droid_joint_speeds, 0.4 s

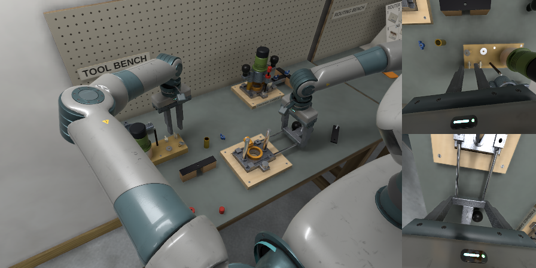R joints 103 58 -118 126 -99 81 -21, 479 -351 38, 0 -17 -98, 100 -1 0, 95. L joints 98 15 -108 75 103 -76 65, 695 52 81, -1 -1 -100, -12 99 -1, 32. Torso joints 695. Base. Camera 38 309 761, 61 -34 -71, -49 -87 0

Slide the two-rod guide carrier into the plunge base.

[-0.02, -0.04, 0.01, 0.01, 0.00, 0.00, 0.06, 0.33, 0.00, 0.00, 0.00, 0.00, 0.00, 0.00, 0.00, 0.75, 0.000, 0.000, 0.000, 0.000]
